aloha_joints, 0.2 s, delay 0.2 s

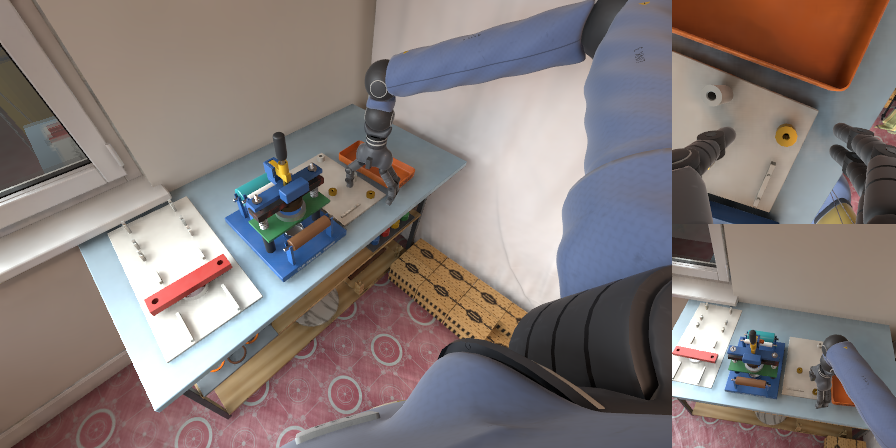R joints 105 56 -125 100 -65 4 -83, 734 -461 39, 0 1 -100, -81 -59 -1, 123, tips 0 -74 176, 15 72 178, -15 72 178. Torso joints 643. Base. Camera 127 -42 715, 59 -28 -76, -44 -90 0
[1.825, 0.973, -2.186, 1.750, -1.143, 0.069, -1.456, 0.81, 0.000, -0.074, 0.176, 0.015, 0.072, 0.178, -0.015, 0.072, 0.178, 0.643, 0.000, 0.000, 0.000]

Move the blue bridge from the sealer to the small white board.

[1.905, 0.983, -2.137, 1.773, -1.225, 0.197, -1.387, 0.81, 0.000, -0.073, 0.176, 0.015, 0.073, 0.178, -0.015, 0.073, 0.177, 0.643, 0.000, 0.000, 0.000]
